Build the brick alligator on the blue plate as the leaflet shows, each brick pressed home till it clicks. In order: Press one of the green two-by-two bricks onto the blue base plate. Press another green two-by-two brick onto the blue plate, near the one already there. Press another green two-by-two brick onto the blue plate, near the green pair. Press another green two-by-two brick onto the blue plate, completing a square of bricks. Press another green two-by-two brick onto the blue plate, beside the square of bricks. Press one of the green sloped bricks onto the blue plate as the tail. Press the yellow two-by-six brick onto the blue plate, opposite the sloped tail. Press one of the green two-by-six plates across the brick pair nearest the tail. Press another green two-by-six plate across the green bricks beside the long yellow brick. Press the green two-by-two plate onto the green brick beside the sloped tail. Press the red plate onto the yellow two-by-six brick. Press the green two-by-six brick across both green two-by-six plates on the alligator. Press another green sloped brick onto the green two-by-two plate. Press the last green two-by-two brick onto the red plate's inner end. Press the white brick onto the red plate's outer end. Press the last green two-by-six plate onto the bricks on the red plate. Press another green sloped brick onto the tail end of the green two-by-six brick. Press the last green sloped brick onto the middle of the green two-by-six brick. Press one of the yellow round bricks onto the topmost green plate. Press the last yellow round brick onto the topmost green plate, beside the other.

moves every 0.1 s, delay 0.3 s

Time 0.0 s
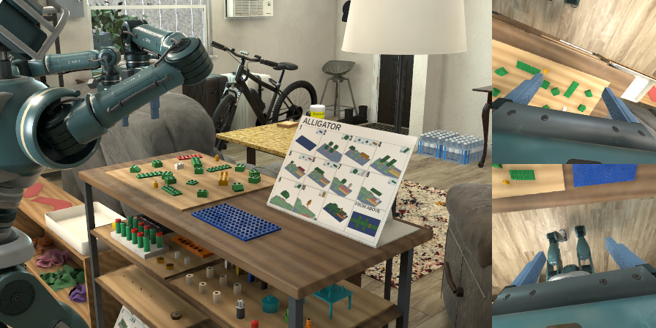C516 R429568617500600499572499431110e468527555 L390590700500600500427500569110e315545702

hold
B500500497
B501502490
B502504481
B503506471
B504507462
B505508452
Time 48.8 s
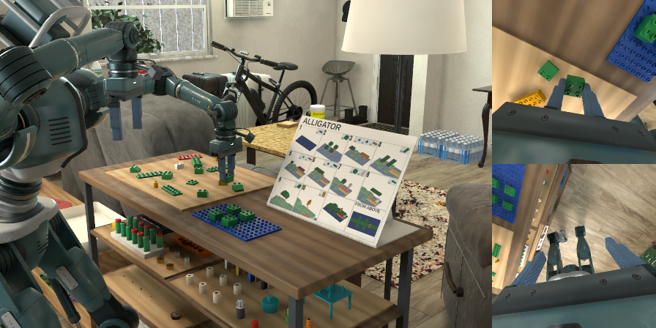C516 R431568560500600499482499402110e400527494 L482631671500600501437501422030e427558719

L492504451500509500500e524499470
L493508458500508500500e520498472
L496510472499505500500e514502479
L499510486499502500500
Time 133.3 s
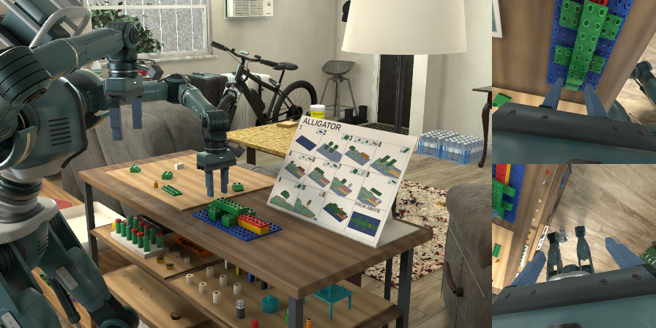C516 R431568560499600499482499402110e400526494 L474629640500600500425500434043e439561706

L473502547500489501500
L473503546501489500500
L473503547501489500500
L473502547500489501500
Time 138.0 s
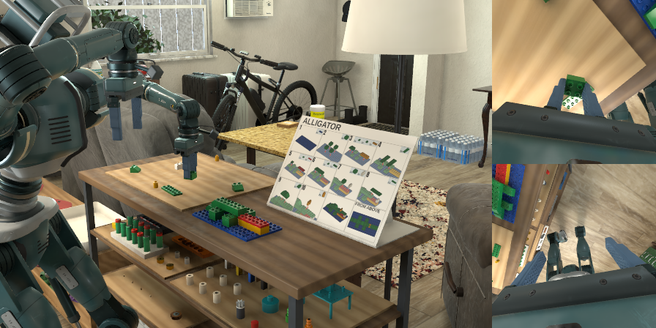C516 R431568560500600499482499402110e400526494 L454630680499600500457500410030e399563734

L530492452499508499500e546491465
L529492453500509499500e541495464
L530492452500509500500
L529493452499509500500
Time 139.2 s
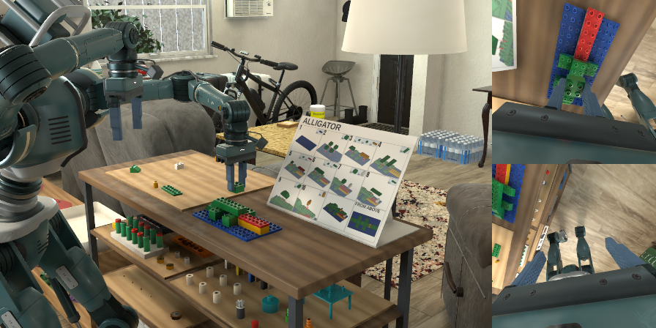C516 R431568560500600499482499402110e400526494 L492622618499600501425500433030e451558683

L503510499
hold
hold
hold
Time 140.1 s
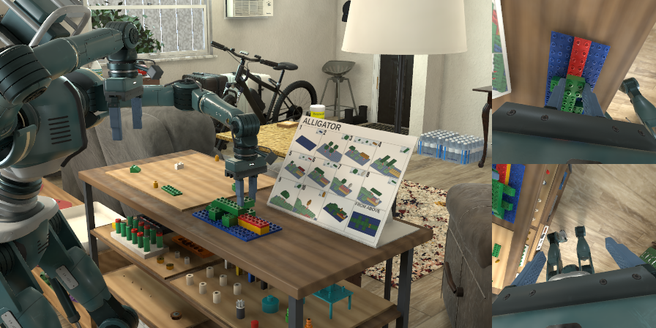C516 R431568560500600499482499402110e400526494 L497629609500600500422500437030e454563670

L499507501
L499504501
L500504501
L500502500
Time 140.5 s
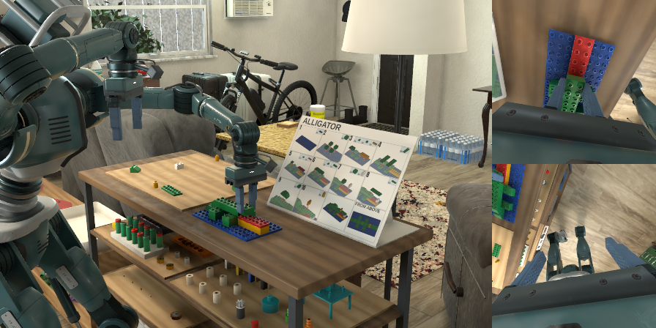C516 R431568560499600499482499402110e400526494 L497635610500600500422500438030e454566670

hold
hold
L500504500
L500508500
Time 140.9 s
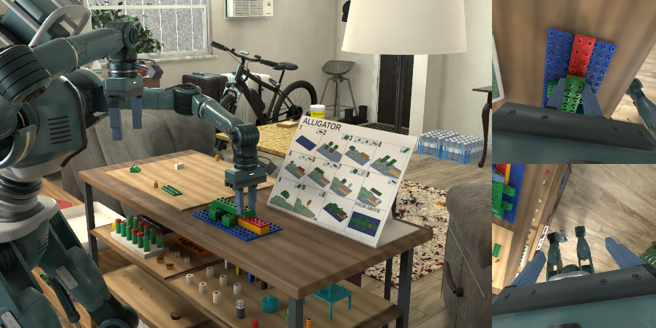C516 R431568560500600499482499402110e400526494 L497636610500600500422500438030e454566670

L500510500
L500513500
hold
hold
L500507500
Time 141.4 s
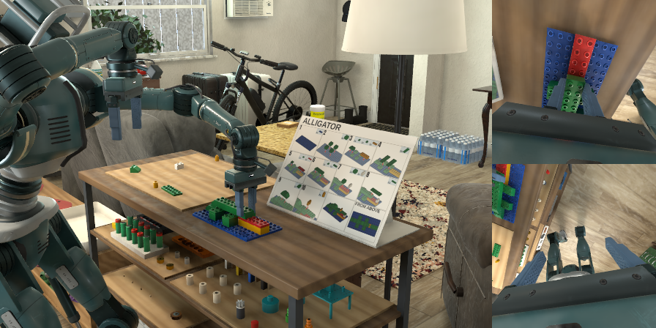C516 R430568560500600499482499402110e400526494 L497637610500600500422500438030e454567670

L500504500
L500503500
hold
hold
L500502500500500500505
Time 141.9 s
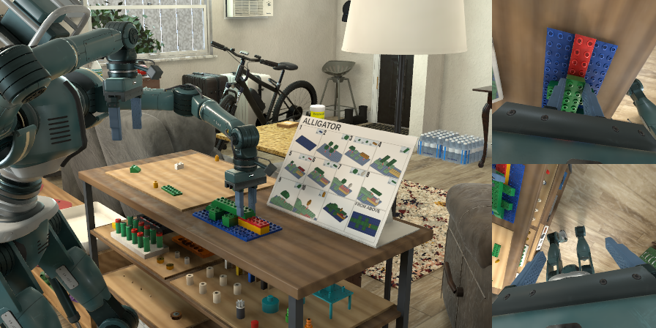C516 R430568560500600499482499402110e400526494 L497637610500600500422500438030e454567670

L500501500500500500510
L500500500500500500509
L500498500
L500492500
L499485502
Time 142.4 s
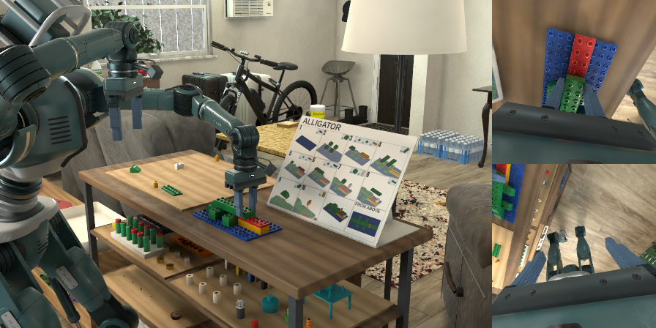C516 R431568560499600499482499402110e400526494 L497637610500600500422500438040e454567670

L494479513e498485517
L488478527500499500507e493482532
L483485541
L479494549500499501500
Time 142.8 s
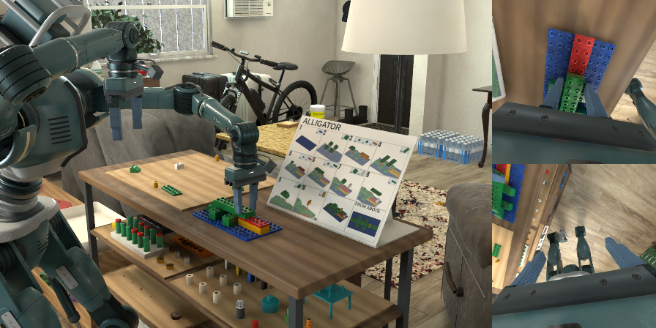C516 R431568560499600499482499402110e400526494 L497632611500600500422500438039e453563674

L478499552
L477501552500499501500
L477502553500498500500
L477502552
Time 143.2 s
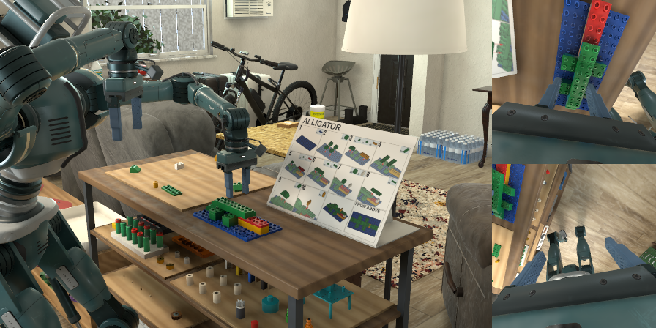C516 R431568560500600499482499402110e400526494 L490627626501600500422500437046e449559689

L477502552501499501500
L477502552501499501500
L477501551
L478501551500499500500
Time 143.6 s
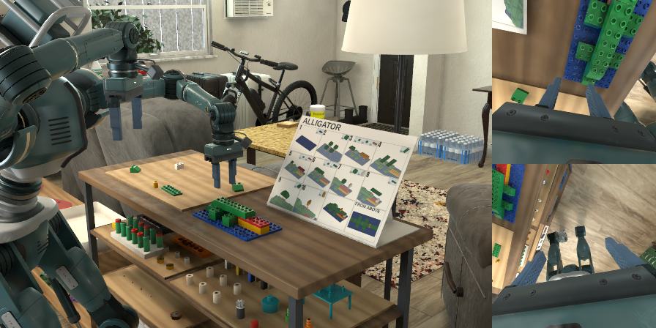C516 R431568560499600499482499402110e400526494 L480628649501600499424500435046e436560710

L477501552500498501500
L477501552
L477501552501499500500
L477502552501499500500
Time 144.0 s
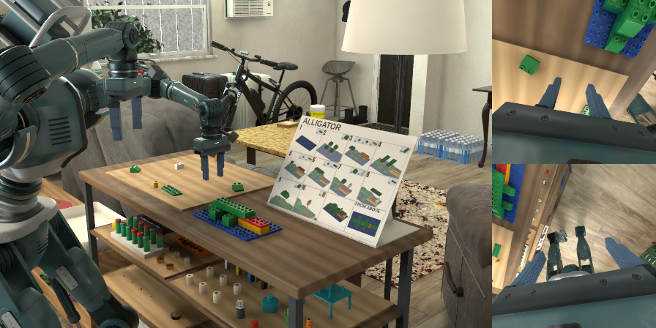C516 R431568560499600499482499402110e400526494 L470628671501600500425500434046e418561725

L477502551500499501500
L477501552500498501500
L477501552
L477501551500499500500e459506502
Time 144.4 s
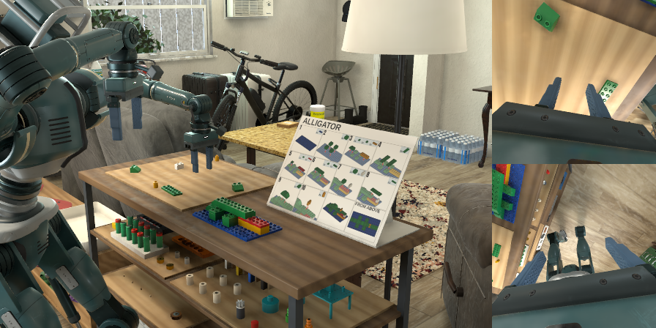C516 R431568560499600499482499402110e400526494 L459629696500600500426500433046e393563736

L477501552500499500500e464508500
L478502551500499500500e467505499
L477502551501499500500e472502498
L477503551501498500500e475503497
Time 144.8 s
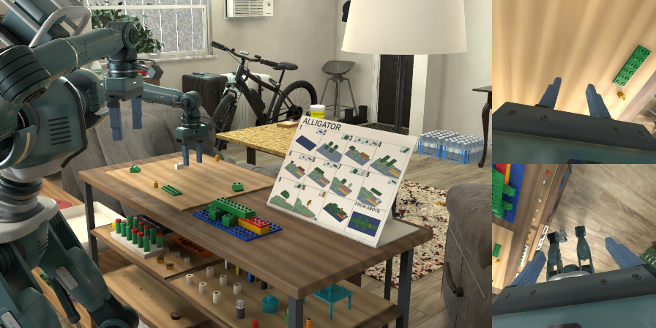C516 R431568560499600499482499402110e400526494 L451629716500600500427500431046e378565737

L479506548e481504497
L482511543500499500500
L487514529
L493513515
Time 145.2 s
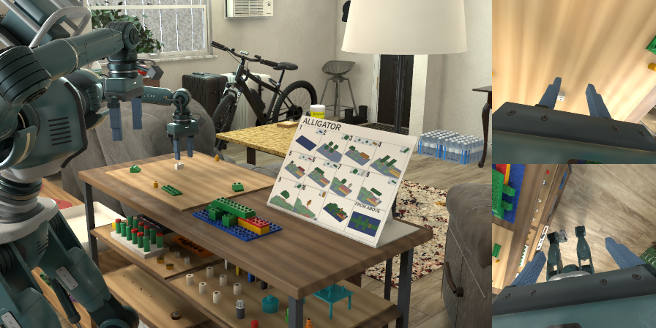C516 R431568560499600499482499402110e400526494 L441630738500600500429500430046e365567736

L499508505
L500503501
hold
hold
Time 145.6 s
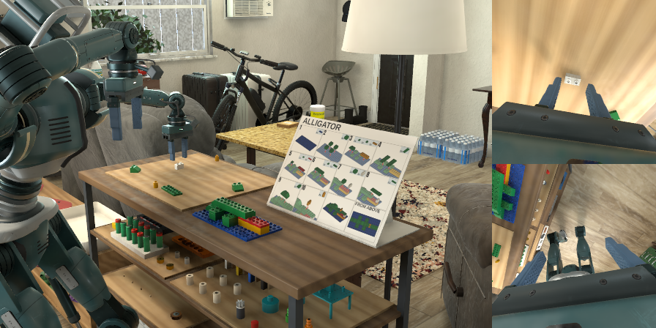C516 R431568560499600499482499402110e400526494 L435635752500600499429500429046e362567736

L501506500
L502512500
L501514500500499500500
L500512500500499500491
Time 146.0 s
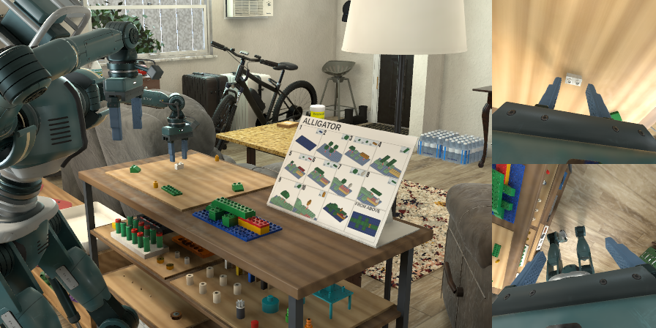C516 R431568560500600499482499402110e400526494 L435636752500600500429500429046e363567736

L500508500
L500504500
hold
hold
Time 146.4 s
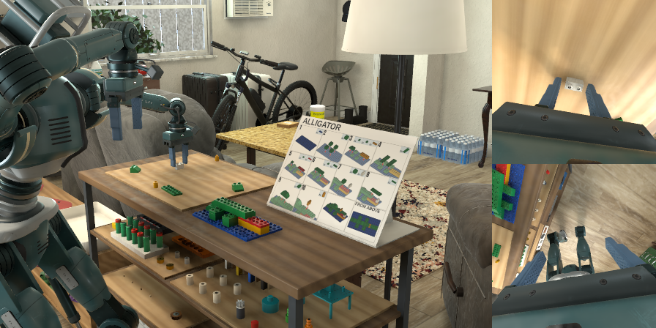C516 R431568560500600499482499402110e400526494 L435642752500600500430500429041e364567736

L500500500500500500463
hold
hold
hold
